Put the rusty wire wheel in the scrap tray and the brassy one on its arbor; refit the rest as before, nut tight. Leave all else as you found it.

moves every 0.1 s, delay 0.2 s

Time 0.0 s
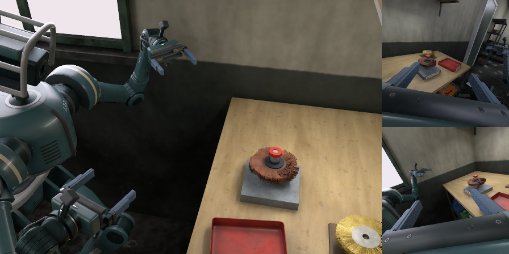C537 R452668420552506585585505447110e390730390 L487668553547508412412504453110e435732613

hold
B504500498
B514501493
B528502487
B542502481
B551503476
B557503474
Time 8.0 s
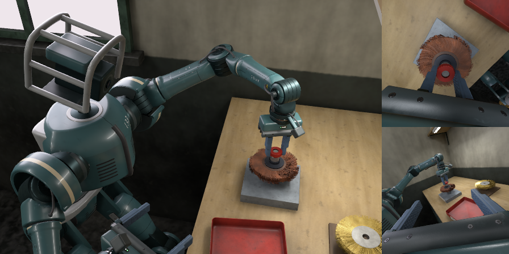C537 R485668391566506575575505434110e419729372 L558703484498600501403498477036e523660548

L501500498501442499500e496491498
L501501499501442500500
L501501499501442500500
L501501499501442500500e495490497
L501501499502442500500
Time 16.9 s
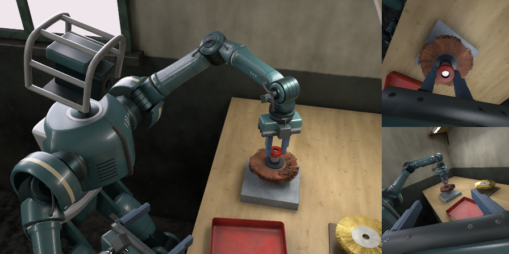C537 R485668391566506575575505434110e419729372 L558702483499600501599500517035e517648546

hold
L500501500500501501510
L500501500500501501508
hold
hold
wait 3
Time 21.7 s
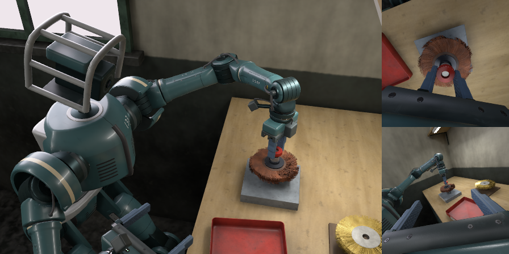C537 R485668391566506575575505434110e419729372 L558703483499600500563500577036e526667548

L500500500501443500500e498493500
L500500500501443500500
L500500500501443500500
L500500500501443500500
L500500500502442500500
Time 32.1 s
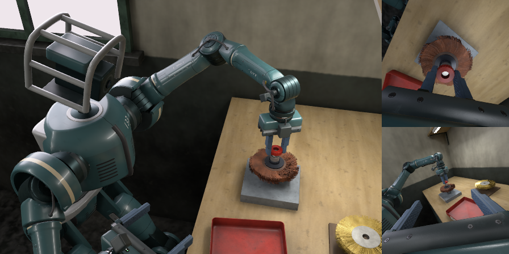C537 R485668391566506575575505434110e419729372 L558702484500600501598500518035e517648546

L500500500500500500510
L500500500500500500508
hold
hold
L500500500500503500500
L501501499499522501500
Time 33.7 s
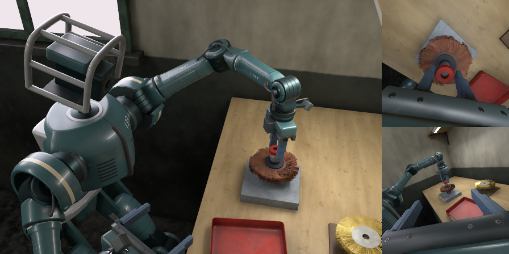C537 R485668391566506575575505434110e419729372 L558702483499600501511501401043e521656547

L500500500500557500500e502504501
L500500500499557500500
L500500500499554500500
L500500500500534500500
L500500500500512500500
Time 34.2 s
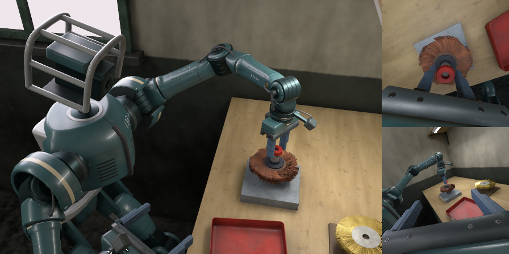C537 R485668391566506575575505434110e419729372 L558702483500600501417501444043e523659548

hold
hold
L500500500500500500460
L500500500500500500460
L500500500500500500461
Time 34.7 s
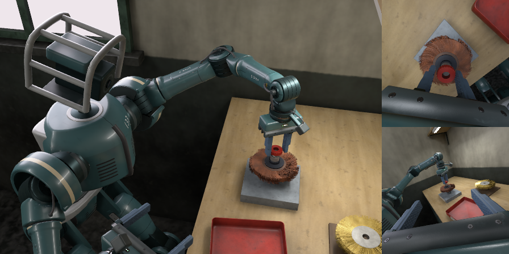C537 R485668391566506575575505434110e419729372 L559702483500600501404500472043e523660548

hold
L502500500500497500500
L502500500500477500500
L502500500500455499500
L501500501500445499500e496491500
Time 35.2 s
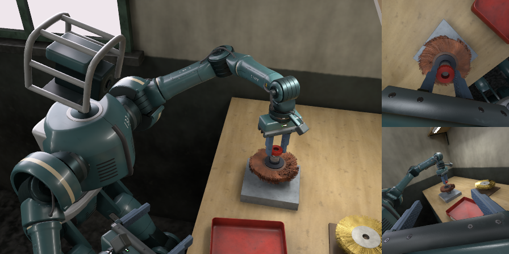C537 R485668391566506575575505434110e419729372 L558702483500600501404500471036e523660548

L501500501500442499500
L501500501500441499500
L501500501500442500500
L500500500501443500500
L500500500501443500500e494490498
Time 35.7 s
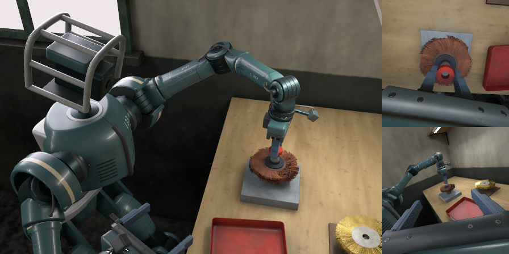C537 R485668391566506575575505434110e419729372 L558702483500600501471501404036e522657548

L500500500500443500500
L500500500501443500500
L500500500501443500500
L499501499500442499500
L499501499500443499500e494489497
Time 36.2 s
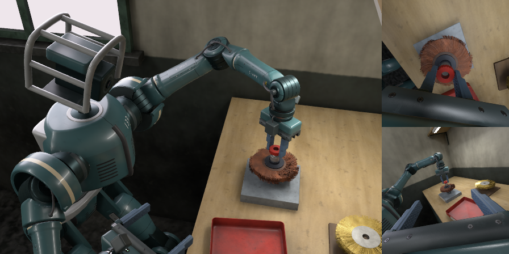C537 R485668391566506575575505434110e419730372 L558701483500600501572501431036e519653547

L500501499500446500500
L500501499500465500500
L500501499500487500500
hold
hold
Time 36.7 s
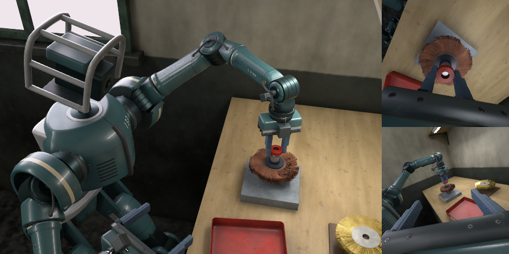C537 R485668391566506575575505434110e419729372 L558701484500600501598499519036e517648546

L500501499500500500510
L500501499500500500507
hold
hold
hold
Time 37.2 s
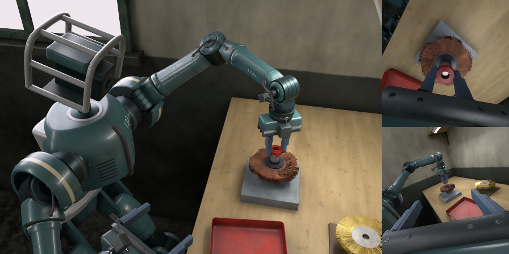C537 R485668391566506575575505434110e419729372 L558701484500600502598500522036e517648546

hold
hold
L500499500500501500500
L499498500500502500500
hold
hold
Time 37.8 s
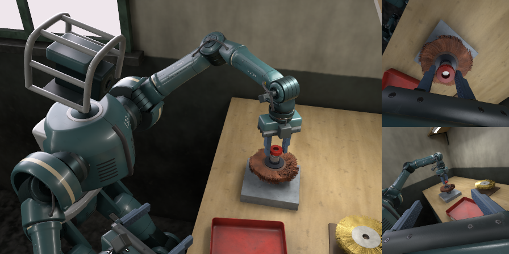C537 R485668391566506575575505434110e419729372 L558702483500600501598500521043e517648546

hold
L500500500500500500460
L500500500500500500460
L500500500500500500461
L499500500
L499500500500498500500
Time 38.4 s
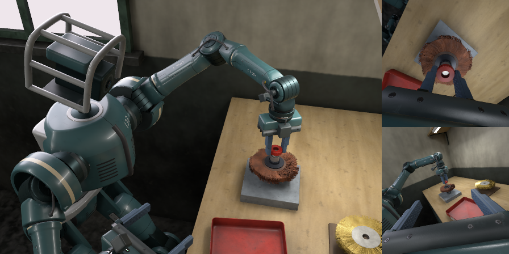C537 R485668391566506575575505434110e419729372 L558701483500600501598499520036e517648546

L499499500499495500500
L499499500499494500500
hold
hold
hold
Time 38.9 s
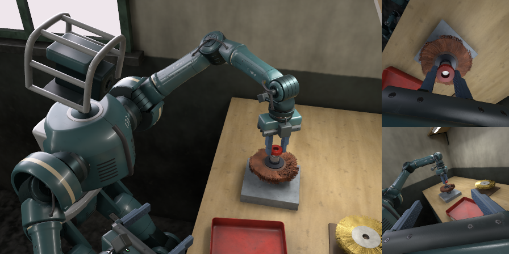C537 R485668391566506575575505434110e419729372 L558701483501600501597499525036e516648546

L500497499
L500496499
L500495500
L500494500
hold
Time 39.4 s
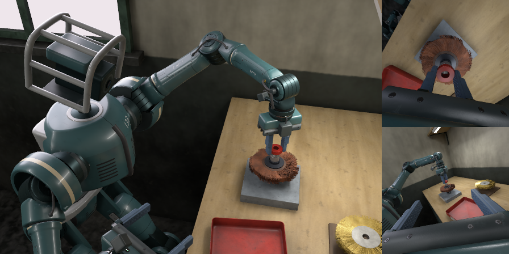C537 R485668391566506575575505434110e419729372 L558700483500600501597499526036e516648546

hold
hold
L500494500
L500487500
L500481500
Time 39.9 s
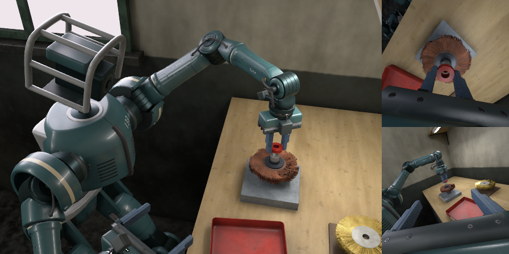C537 R485668391566506575575505434110e419729372 L558699483500600501597499526036e516647546

L499478502501502500500
L496484510500509500500
L494494520500519500500
L490502534500531501500
L486507543500541501500
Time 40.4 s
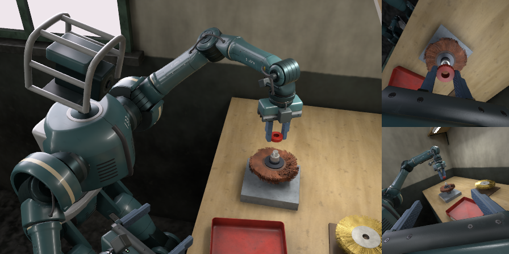C537 R485668391566506575575505434110e419729372 L557690486501600501599499516036e514645546

L485514546500546500500e493515550
L486520545501548500500e492520548
L487527541501549501500e493526543
L488534536500549501500e493530539
L490541530500548501500e494531532
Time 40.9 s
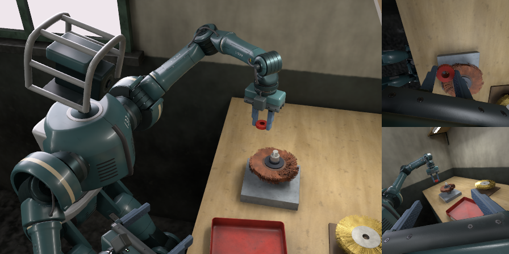C537 R485668391566506575575505434110e419729372 L550697510501600501579500439036e512652571

L493545523500548500500e495531526
L495548516500549500500e497527518
L496548511500547501500e498523513
L498542506500538501500e500517507
L499533502500529500500
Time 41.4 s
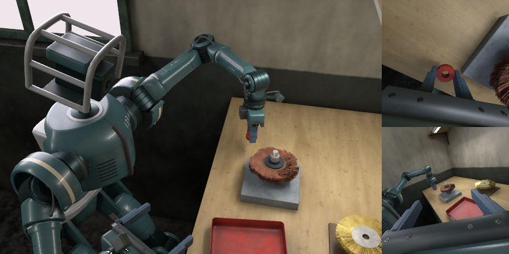C537 R485668391566506575575505434110e419729372 L546722523500600501498501400036e509669588

L500522500500517500500
L500514500499506500500
L500508500
L500504500500500500500
hold
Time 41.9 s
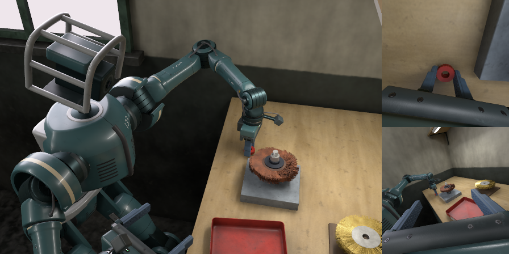C537 R485668391566506575575505434110e419729372 L546736525499600501461500408036e509675590

L500501500
hold
hold
L500501500500500500515
hold
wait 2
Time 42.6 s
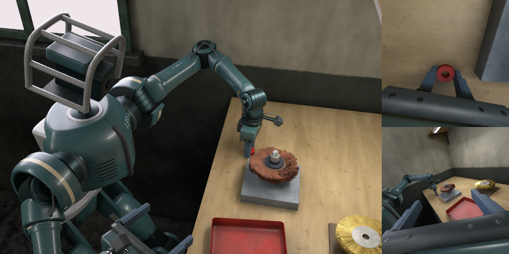C537 R485668391566506575575505434110e419730372 L546737524499600501461500408042e509675590

L500495500
L500488500
L500479500500500499500
L501471500499500498500
L502462497498501497500
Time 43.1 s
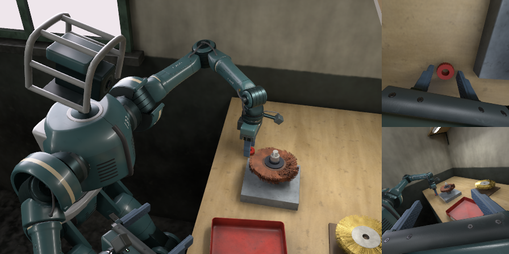C537 R485668391566506575575505434110e419729372 L546733525499600501461500408050e509675590

L503452492498502495500
L505447484497502493500
L507447475496502492500
L510454464496502491500e508472475
L513465453496502491500e511470466
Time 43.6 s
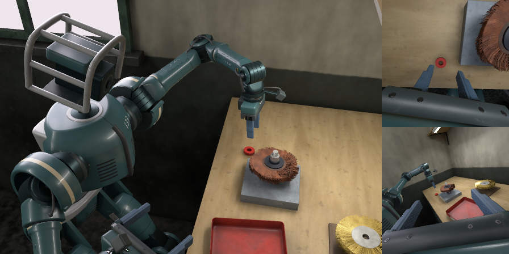C537 R485668391566506575575505434110e419729372 L547709519509600496459500409050e508669588

L514479446496502492500
L514493443497503492500
L513502452497502493500
L509505467497501495500
L505504482498501497500
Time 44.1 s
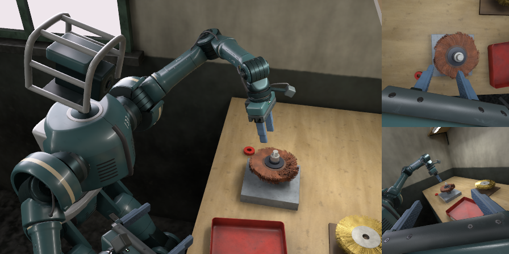C537 R485668391566506575575505434110e419729372 L554695492524596489455501411050e514656570

L502502493
hold
hold
hold
hold
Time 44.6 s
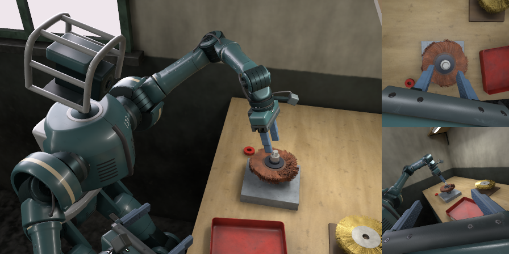C537 R485668391566506575575505434110e419729372 L556697485527595486454500411050e517655563

L501504500
L502507499
L504512498
L505517497
L506520497
L506520497
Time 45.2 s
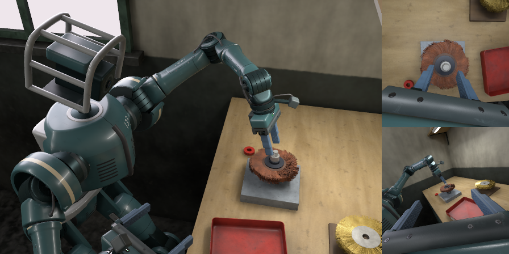C537 R485668391566506575575505434110e419729372 L557700484527595486454500411050e517656563

L505516497e502502497
L503510498
L501504499
hold
hold
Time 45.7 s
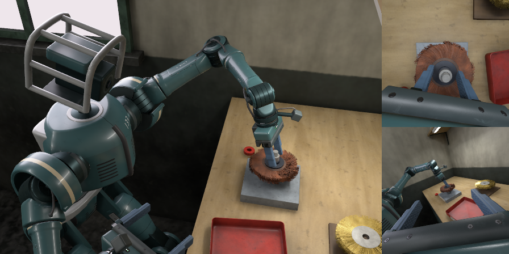C537 R485668391566506575575505434110e419730372 L559709483527595486454500411050e519658561

L500500500500499500460
L500500500500499500460
L501500500500500500460
L500500500500501500462
L500500500
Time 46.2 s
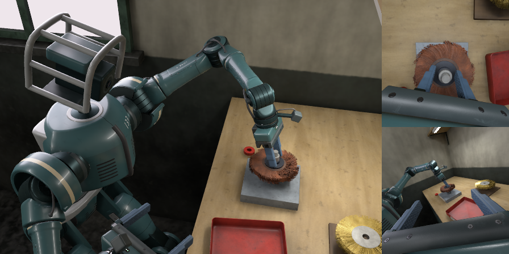C537 R485668391566506575575505434110e419729372 L559709483527595486455500411038e519659561

hold
hold
hold
R503503507502501503460 L500496500
R507506516505502506460 L500491500
R514511528508504511460 L500482500
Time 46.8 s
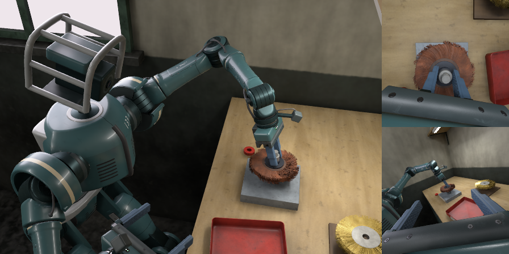C537 R485668391566506575574506434110e419729372 L560709483527595486454500411031e519659561

R519515538511507515460 L500475500
R522517543514508517460e499513508 L500471500
R523518544515508517500e503511509 L500469500
R523519545515508517500e506509508 L500471500
R523519545516508517500e509508509 L499474501
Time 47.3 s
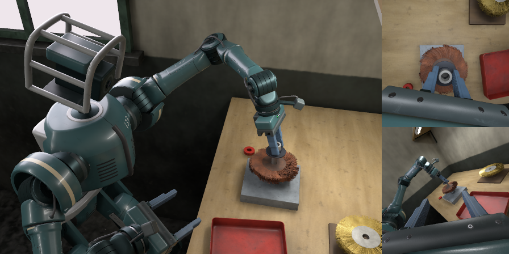C537 R495675410572509569561538431068e418735375 L560697483527595486454500411031e518656560

R523519545516508517500e514508511 L500482506500498500500
R524520545516509516500e519508515 L502489513500496500500
R524520544516509516500e524511520 L503496524500494500500
R524520544517509515500 L504501534501492500500
R525521544517510515500 L504503541501490500500
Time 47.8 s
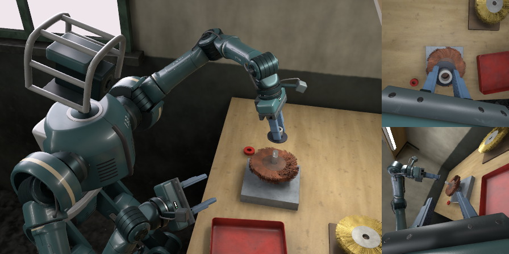C537 R509685434579512560534573441051e424739381 L560687487528595487458500409031e516652560

R525521544517510515500 L504503543500489500500
R525521543518509514500 L505504543500490500500
R525522541518509513500 L505506542501490500500
R526524538517510512500 L504507539501490500500e489510524
R525523533516510511500 L503506535500491500500e489509521
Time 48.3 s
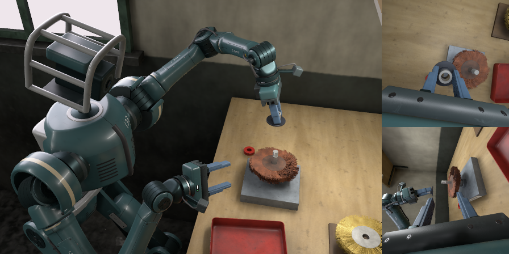C537 R523697458585515551502595468051e440748401 L563689510529595493475501403031e512657575

R519518523512507508500 L502504526500494500500
R513513512508504505500 L502503515500496500500
R506508504 L501501506
R502503501501501501500
hold
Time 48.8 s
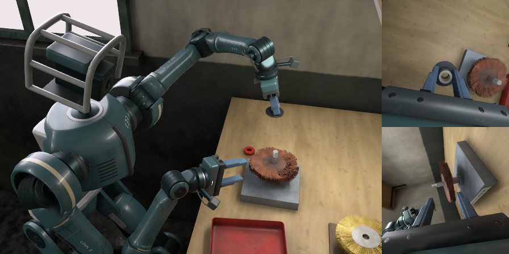C537 R534707471588517544484598492051e443755424 L565692524530595497488501401031e508662585

hold
R500502499500500499500
R502506499501500498500
R508509501502500496500
R515509505503500495500
